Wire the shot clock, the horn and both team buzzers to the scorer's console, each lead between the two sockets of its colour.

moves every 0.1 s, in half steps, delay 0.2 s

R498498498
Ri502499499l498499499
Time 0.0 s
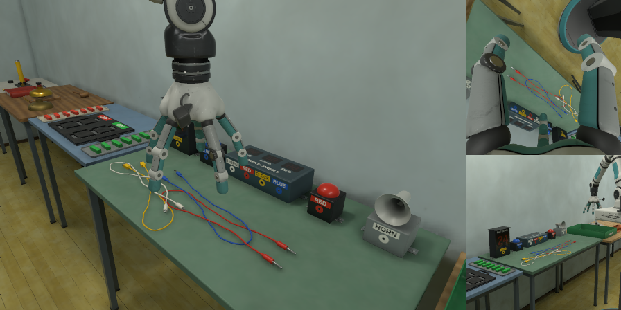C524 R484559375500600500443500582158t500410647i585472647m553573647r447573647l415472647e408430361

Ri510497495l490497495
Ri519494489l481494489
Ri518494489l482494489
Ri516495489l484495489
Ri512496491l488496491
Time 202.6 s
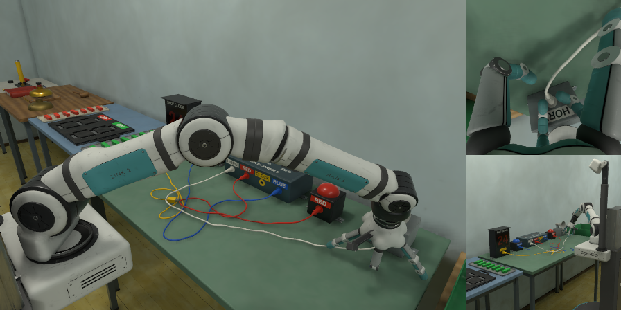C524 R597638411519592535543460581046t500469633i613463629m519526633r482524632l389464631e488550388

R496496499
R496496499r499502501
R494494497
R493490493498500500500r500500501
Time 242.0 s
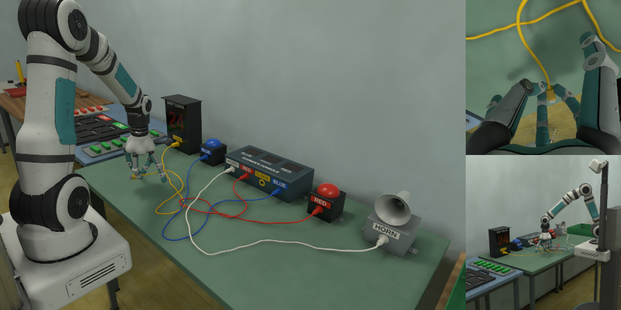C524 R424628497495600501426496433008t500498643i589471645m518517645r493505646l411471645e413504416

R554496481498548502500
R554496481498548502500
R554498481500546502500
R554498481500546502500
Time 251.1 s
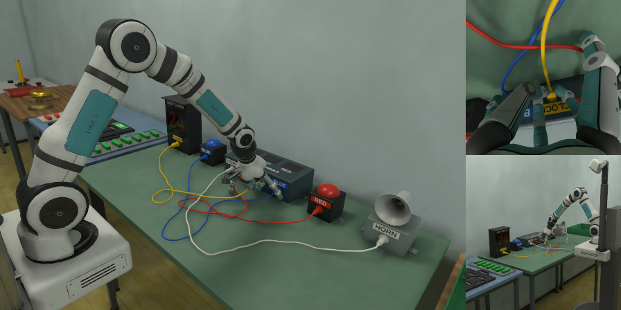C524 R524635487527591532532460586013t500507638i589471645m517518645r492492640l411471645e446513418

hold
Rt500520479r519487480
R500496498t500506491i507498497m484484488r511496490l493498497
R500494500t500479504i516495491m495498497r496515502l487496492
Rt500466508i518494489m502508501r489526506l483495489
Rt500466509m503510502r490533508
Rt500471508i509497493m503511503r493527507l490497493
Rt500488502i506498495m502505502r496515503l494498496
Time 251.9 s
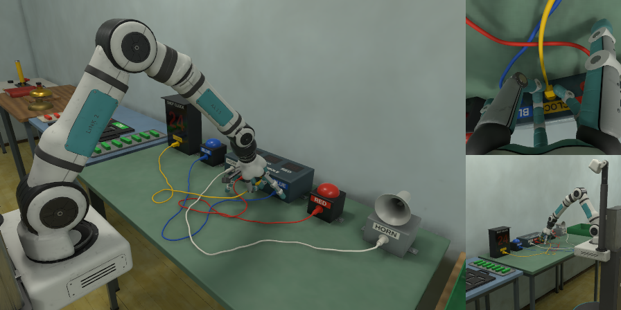C524 R524635488528591532532460586031t500478645i606465635m518523645r485512644l396466635e445513418

Rm500501500r496512502l495498496
Ri503499497r496512502l497499497
R504496501500500500500t500501500r496513503
R504494501r495514503l497499497
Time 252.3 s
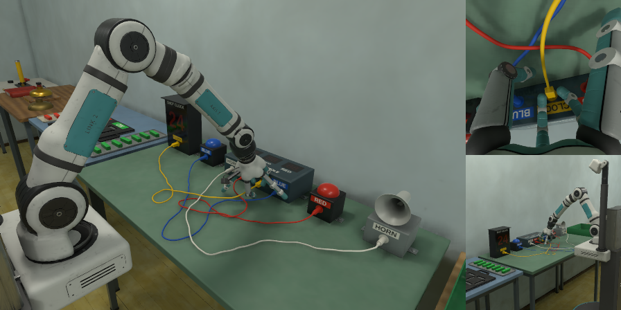C524 R524635487528591532532460586046t500466647i612464630m520527647r483519645l389464631e445513418

R502494500r495515503l498499498
R500492500r494516503
R500492500r494516502l496499496
R500490498r494515502l496499496
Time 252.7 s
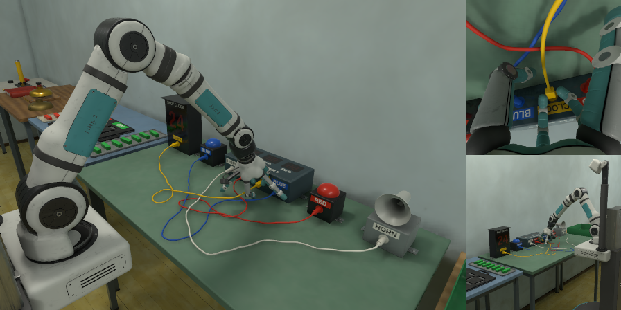C524 R523635487527591532533460586047t500467647i613463629m520527646r482523646l391464632e445513418

R497482494496500502500r494515502
R493470489495500507500r494514503
R486456484489500511500
R477444477486500514500r496508502
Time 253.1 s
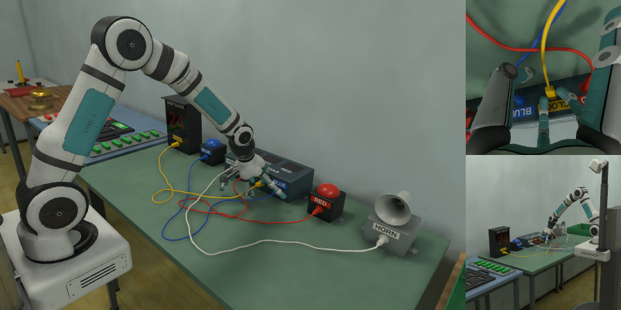C524 R522632485525592530534462586053t500467647i613463629m520527646r480531647l390464632e443512416

R465436466486498514500r500498500
R458430457488498514500t500496500m502503500r501494498
R454424451487500512500t500493500m504506500r500495498
R451424450487500512500t500490500m505507500r498500499
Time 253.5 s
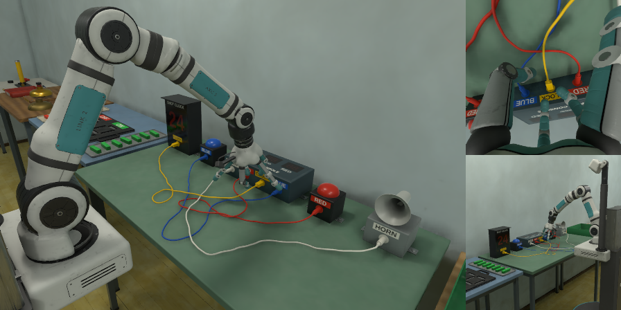C524 R515620479516596521536474590057t500467647i613463629m520527646r477535648l390464632e436507411

R450426452489500511500t500493500m504506500
R454432455489500511500
R465448464491500509500
R479466476495500507500
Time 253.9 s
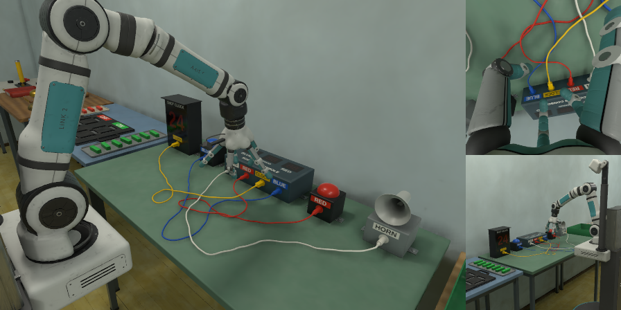C524 R505604468509599513537484591069t500457647i613463629m525534646r475535647l390464632e426502402

R490484487
hold
hold
hold
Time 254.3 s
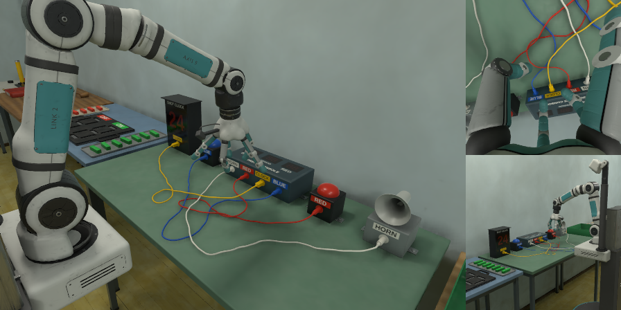C524 R502600465506599511538487592070t500457647i613463629m525535646r475535647l390464632e423501400

R498498498
hold
hold
hold
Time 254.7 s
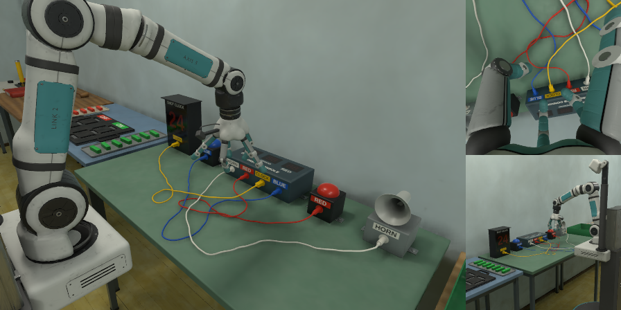C524 R502600465506599511538487592070t500457647i613463629m525535646r475535647l390464632e423501400

hold
hold
hold
hold
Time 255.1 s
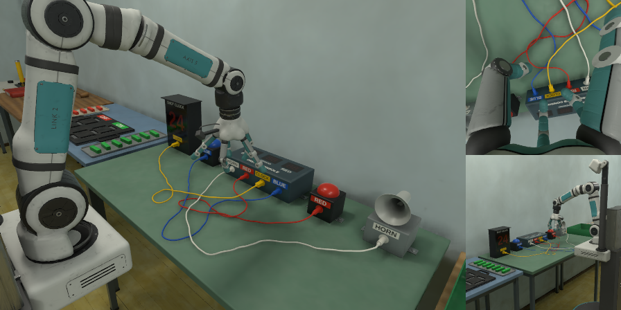C524 R502600465506599511538487592070t500457647i613463629m525535646r475535647l390464632e423501400

done
